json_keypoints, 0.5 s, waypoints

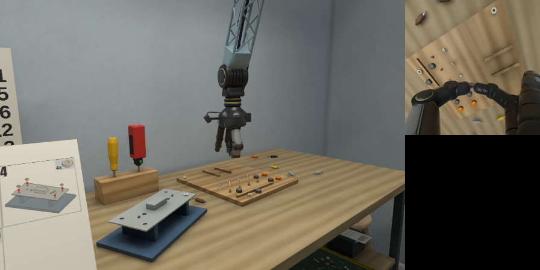R 644 -419 100, 1 0 -100, 58 -82 0, 6, tips 0 -17 158, 30 113 166, 0 12 161, -30 111 167. Camera 297 537 349, 43 -89 -17, -90 -43 -2
{"arm": {"points": [643.3, -418.6, 219.8, 636.5, -408.3, 99.7, 651.4, -429.3, 99.8], "thumb": [0.0, -16.7, 158.1], "index": [30.3, 113.4, 166.4], "middle": [0.0, 12.3, 160.8], "ring": [-30.3, 110.7, 167.0]}}

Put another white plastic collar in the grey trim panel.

{"arm": {"points": [681.7, -221.5, 220.5, 672.7, -215.9, 100.5, 689.0, -227.5, 100.4], "thumb": [0.0, -14.6, 156.7], "index": [30.3, 118.0, 162.7], "middle": [0.0, 9.1, 158.4], "ring": [-30.3, 110.8, 166.9]}}
